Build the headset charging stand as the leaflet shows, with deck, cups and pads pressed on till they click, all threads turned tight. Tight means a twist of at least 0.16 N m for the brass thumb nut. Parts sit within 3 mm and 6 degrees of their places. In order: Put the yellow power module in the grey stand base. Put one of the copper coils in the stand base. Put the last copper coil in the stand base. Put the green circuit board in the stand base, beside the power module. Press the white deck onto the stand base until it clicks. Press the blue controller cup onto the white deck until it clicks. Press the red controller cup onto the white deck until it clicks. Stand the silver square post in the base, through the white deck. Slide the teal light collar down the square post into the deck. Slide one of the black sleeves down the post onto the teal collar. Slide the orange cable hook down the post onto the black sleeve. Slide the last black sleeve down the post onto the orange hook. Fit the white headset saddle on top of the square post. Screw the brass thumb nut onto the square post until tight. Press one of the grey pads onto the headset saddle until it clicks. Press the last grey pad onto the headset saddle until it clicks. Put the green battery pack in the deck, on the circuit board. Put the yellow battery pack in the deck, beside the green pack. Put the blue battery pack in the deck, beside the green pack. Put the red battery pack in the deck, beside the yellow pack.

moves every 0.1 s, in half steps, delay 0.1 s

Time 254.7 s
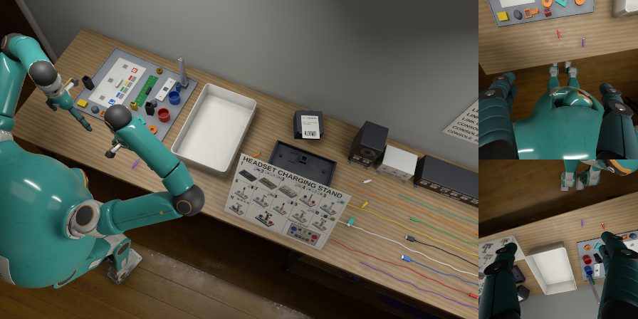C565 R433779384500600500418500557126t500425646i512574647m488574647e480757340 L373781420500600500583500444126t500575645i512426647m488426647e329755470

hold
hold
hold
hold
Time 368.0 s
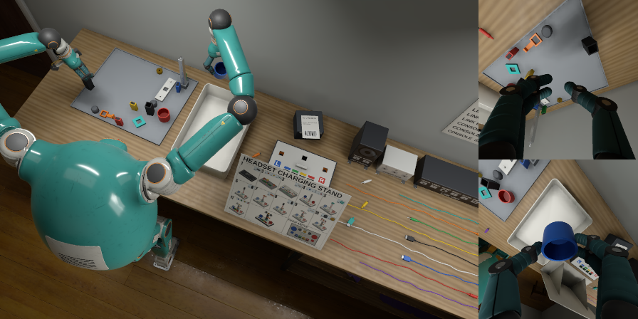C565 R500782478501600500591500542045t500469645i512532647m488532646e518746410 L361818494522597513449500586018t500518645i512483646m488483647e289756444

hold
hold
hold
hold
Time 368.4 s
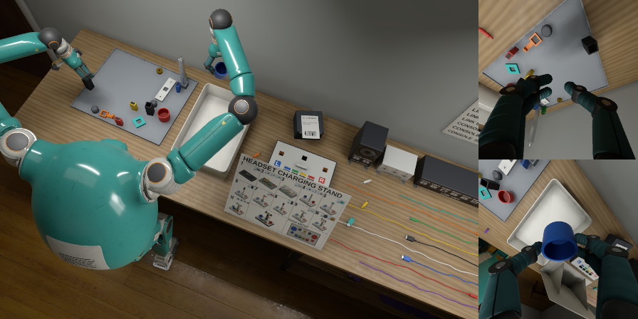C565 R500782478500600500591500542045t500469645i512532647m488532646e518746410 L362818494522597513449500586018t500518645i512483646m488483647e289756444

hold
hold
hold
R516514489498500498500
R534530475496500499500
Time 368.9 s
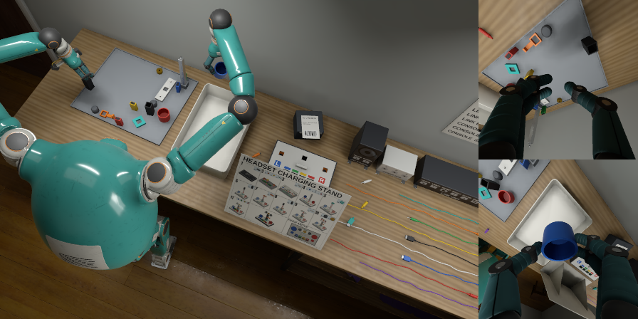C565 R501782478500600499591500542045t500469645i512532646m488532646e519746409 L362818494522597513449500586018t500518645i512483646m488483647e289756444

R556550461493500497500
R570562452493502495500
R579568446491502496500
R583572442489500496500
